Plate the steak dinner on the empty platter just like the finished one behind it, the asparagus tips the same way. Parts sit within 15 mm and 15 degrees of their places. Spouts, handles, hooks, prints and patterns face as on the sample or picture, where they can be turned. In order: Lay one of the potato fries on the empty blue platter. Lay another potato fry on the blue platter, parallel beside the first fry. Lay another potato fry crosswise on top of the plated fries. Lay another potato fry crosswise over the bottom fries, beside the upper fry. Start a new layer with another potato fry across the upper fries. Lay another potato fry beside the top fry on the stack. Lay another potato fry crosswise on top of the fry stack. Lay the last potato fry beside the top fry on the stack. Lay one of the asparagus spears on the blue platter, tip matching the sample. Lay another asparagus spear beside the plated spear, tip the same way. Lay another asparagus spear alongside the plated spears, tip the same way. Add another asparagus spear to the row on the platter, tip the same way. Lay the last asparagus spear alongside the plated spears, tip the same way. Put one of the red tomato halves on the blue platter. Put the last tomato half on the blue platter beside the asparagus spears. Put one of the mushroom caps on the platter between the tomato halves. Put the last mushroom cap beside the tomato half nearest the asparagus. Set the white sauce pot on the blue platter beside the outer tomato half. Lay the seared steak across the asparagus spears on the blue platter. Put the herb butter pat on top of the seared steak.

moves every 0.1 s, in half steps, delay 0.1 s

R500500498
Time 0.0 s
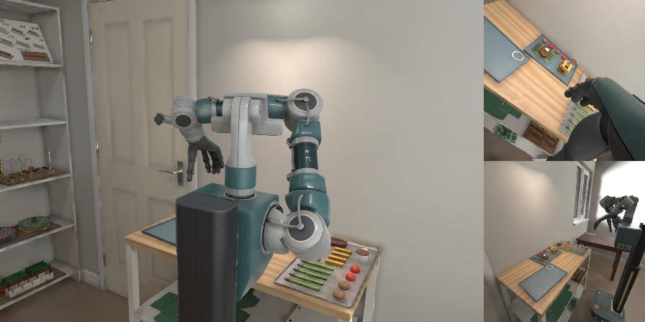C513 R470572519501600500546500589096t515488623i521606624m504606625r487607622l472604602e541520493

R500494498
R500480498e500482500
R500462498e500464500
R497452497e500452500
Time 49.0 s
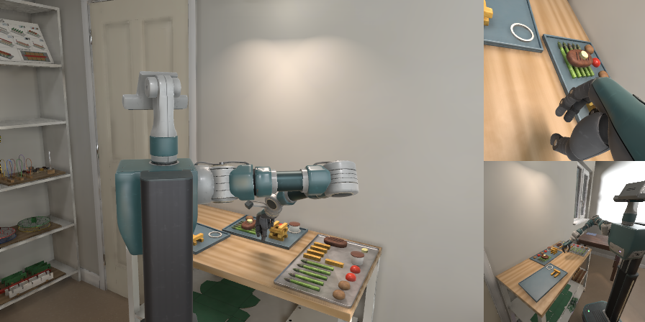C513 R527654585500600500480500598024t515528624i524566625m506566625r490540566l478539559e571568500

R609500467500540500500e492490430
R611500466500540500500e490490439
R615502465500540500500e489490445
R619500464500540498500e489484453
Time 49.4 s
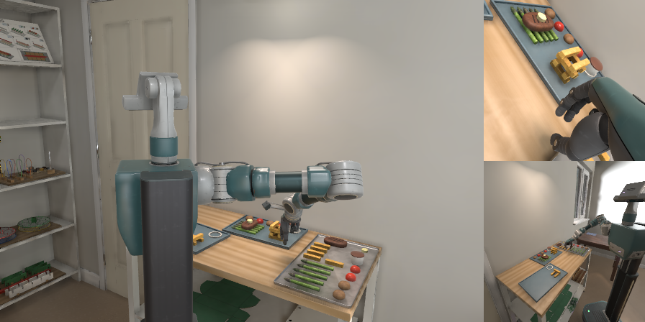C513 R550654579499600501507499600024t515528624i524566625m506566625r490540566l478539559e570565486

R623500465498540500500e490486465
R627502462500538500500
R629506464500536500500
R621518464500530498500
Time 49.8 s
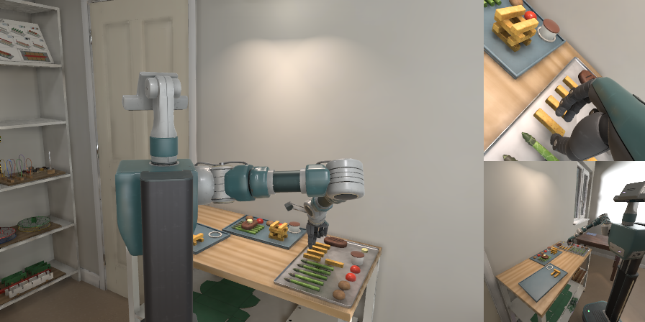C513 R575655571499600501534500594024t515528624i524566625m506566625r490540566l478539559e568562478

R604532470500526498500
R567544480500518498500
R533544492500510500500
R508528498500504500500
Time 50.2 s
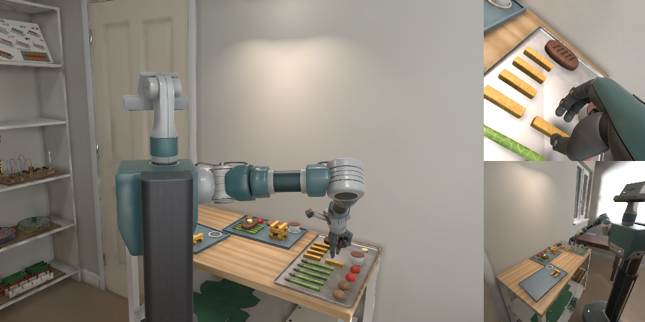C513 R594661566500600500548500588024t515528624i524566625m506566625r490540566l478539559e568562478

hold
hold
hold
R496500501
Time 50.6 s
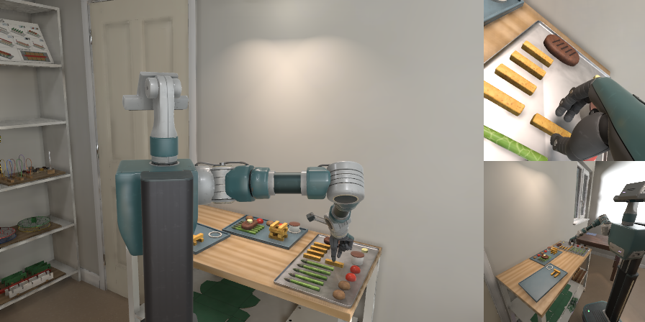C513 R594664565500600500549500587024t515528624i524566625m506566625r490540566l478539559e569565479

R496502501
R495506503
R493508504
R495510503
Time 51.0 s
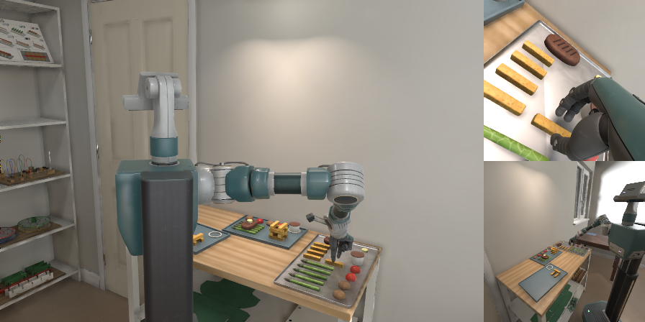C513 R594664566500600500549500587024t515528624i524566625m506566625r490540566l478539559e569565479

R496512501
R498512500
R498512499
R498510500
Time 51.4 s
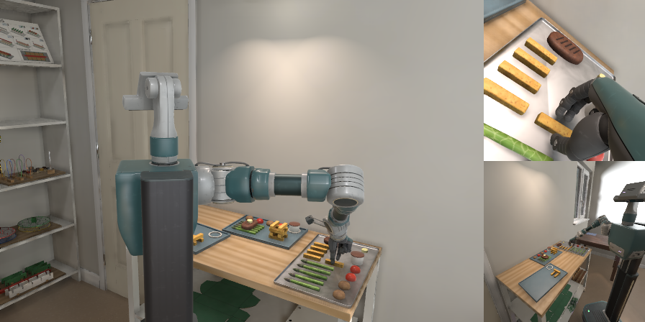C513 R594667566500600500549500587024t515528624i524566625m506566625r490540566l478539559e569567480

R498512500
R498512500
R498512500
R498510500
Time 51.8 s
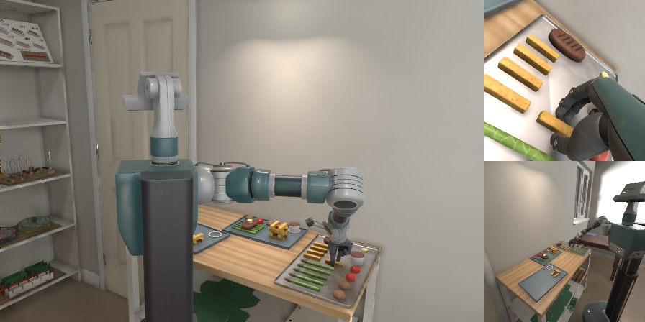C513 R594669566500600500549500587024t515528624i524566625m506566625r490540566l478539559e569569480

R500510500
R498500500
hold
hold
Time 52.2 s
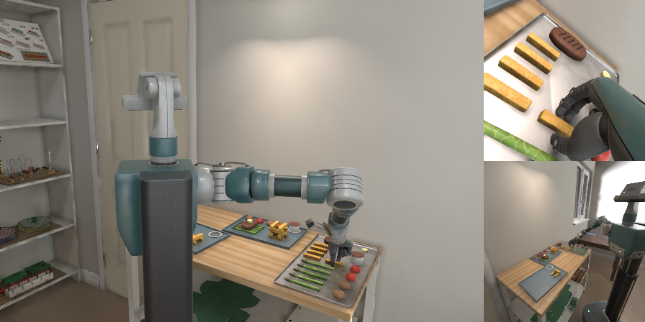C513 R594670566500600500549500587024t515528624i524566625m506566625r490540566l478539559e569570481

hold
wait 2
Rt500503500i500497500m500498500
R500498500t500505500i500495500m500496500
Ri500495500m500495500
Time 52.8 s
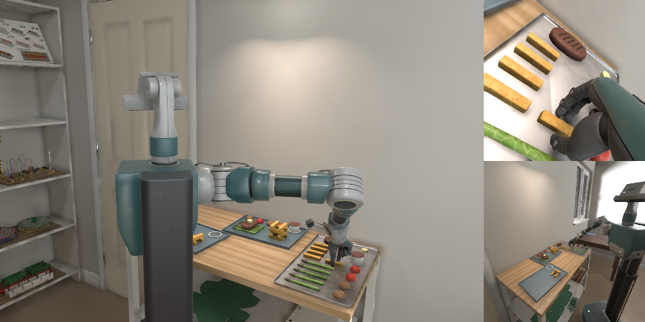C513 R594670566500600500549500587023t515528624i524565625m506565625r490540566l478539559e569570481

Rt500505500i500495500m500495500
Rt500504500i500495500m500495500
Rt500499500i500495500m500495500
Rt500503499i499498499m500499499
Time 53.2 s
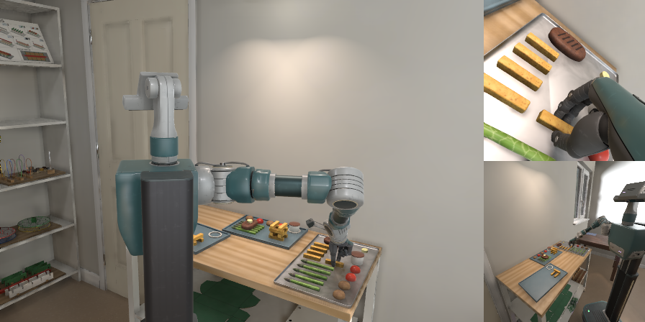C513 R595670566500600500549500587014t515532625i524560626m507561625r490540566l478539559e569569481

Rt501509497i499498498m500498498r500501498l501500498
Ri499499499m500500499r500500497
Rt501510498i500497499m500497499l501500497
Rt501508498r500500497
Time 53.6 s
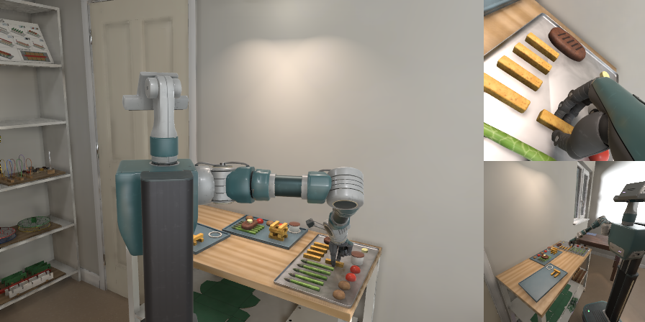C513 R595670566500600500549500587013t515533624i524560625m507561625r490540564l479539558e569569481

Rt501507499i499495499r500500497l500500498
Rl500500498
Rr500500497l500500498
hold
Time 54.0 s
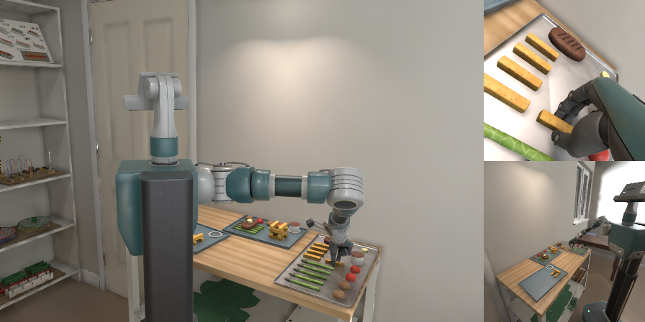C513 R595670566500600500549500587013t515533625i523560626m507560625r490540561l479540555e569569481

Rr500501498l500501498
R496500501
hold
Rr500501499l500501499
R496500501
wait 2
R496480501
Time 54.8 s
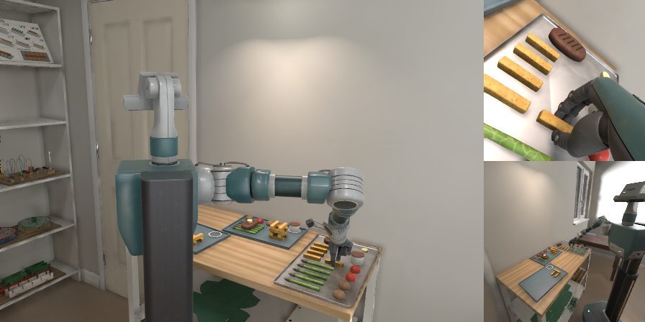C513 R594670566500600500549500587013t515533625i523560626m507560625r490541558l478541552e569570481

R492460502500498500500
R469438507500492498500
R440430516500484498500
R406440528500478500500
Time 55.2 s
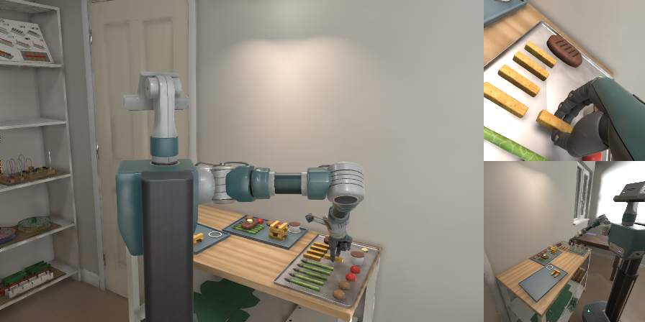C513 R593663567500600500548500588013t515533625i523560626m507560625r490541558l478541552e569565480

R381460536500472500500e500494502
R366482541500468500500e506512517
R364492542500464500500e510516533
R363500540500462500500e512518542
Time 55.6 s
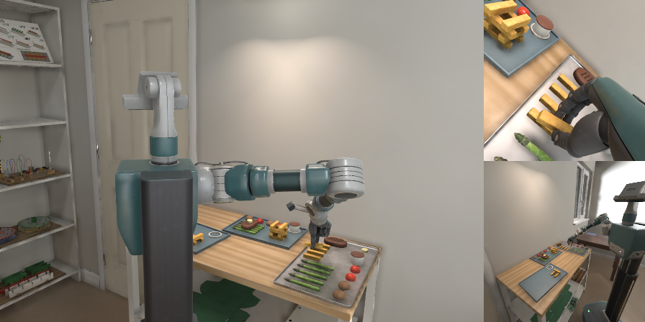C513 R571654574501600501531499595013t515533625i523560626m507560625r490542558l478541552e568562479

R365498539500460500500e512518553
R369500538500460500500
R373498538500460500500
R377500537500460500500
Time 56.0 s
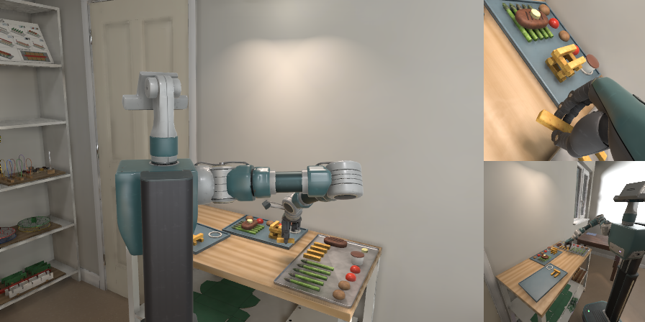C513 R545654582501600500505500600013t515533625i523560626m507560625r490542558l478541552e571566489

R379500536500460500500
R381500536500462500500
R379498534500460500500
R379498534500460500500
